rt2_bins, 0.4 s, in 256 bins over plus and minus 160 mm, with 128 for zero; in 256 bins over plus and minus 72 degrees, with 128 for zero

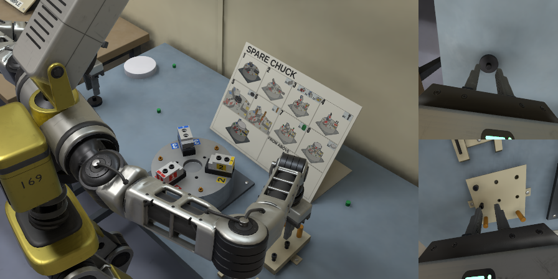R 397 -366 82, -1 0 -100, -18 98 1, 28. L 272 455 58, 0 0 -100, 16 -99 0, 34. Base. Camera -145 -853 1032, 41 61 -68, 82 -57 -1

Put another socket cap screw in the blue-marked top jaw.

0 133 116 119 128 128 127 191 128 128 128 128 128 128 176 128 128 128
